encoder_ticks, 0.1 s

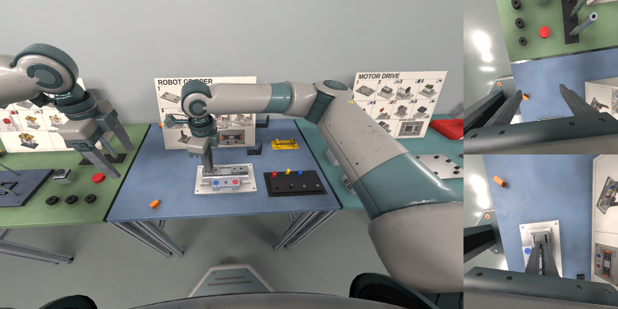R joints 89 10 -84 109 91 -96 25, 480 59 81, 0 0 -100, 96 -26 0, 7. L joints 109 62 -95 127 104 -94 -26, 463 316 158, 0 0 -100, 100 0 0, 99. Torso joints 648. Base. Camera 134 -3 522, 67 -4 -74, -6 -100 0
3060,2157,1088,3286,3078,961,2327,7,3290,2755,966,3490,3232,975,1756,99,648,0,0,2048

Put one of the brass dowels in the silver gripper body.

3058,2156,1087,3286,3077,962,2326,22,3290,2755,966,3489,3232,975,1756,99,648,0,0,2048
